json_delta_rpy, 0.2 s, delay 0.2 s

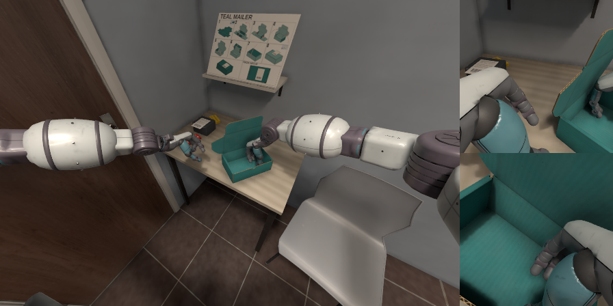R 789 66 810, -17 -17 -97, 68 70 -24, 47, tips 21 24 153, 30 89 155, 5 94 155. L 657 316 921, 15 -57 -81, -98 -18 -5, 23, tips 21 -28 153, 22 -88 155, 9 -54 93. Base. Head 18 44. Camera 199 24 1425, 69 22 -69, 30 -95 0

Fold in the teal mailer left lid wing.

{"right": {"grip": 0.45, "index": {"index_x": 0.0, "index_y": 1.0, "index_z": -1.0}, "middle": {"middle_x": 1.0, "middle_y": -1.1, "middle_z": -0.9}}, "left": {"position": {"x": 25.7, "y": 6.6, "z": 2.8}, "rotation": {"roll": -3.9, "pitch": -3.0, "yaw": 6.3}, "grip": 0.20}}
